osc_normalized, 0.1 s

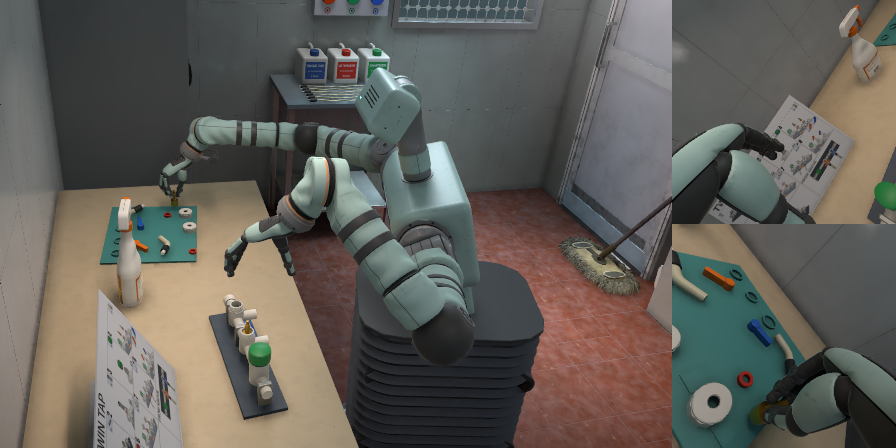R 704 -383 57, 0 0 -100, 92 38 0, 2, tips 13 32 105, 20 46 105, 5 48 106. L 406 364 330, -1 0 -100, -100 0 1, 81, tips 13 10 103, 18 -89 104, 3 -90 105. Base. Camera 347 1303 973, -5 -86 -50, -100 1 8

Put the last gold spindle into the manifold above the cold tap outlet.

[0.000, -0.002, 0.112, 0.000, 0.000, 0.000, 1.00, 0.000, 0.000, 0.000, 0.000, 0.000, 0.000, 0.000, 0.000, 0.000, 0.000, 0.000, 0.000, 0.000, 0.000, 0.000, -1.00, 0.000, 0.000, 0.000, 0.000, 0.000, 0.000, 0.000, 0.000, 0.000, 0.000, 0.000, 0.000]
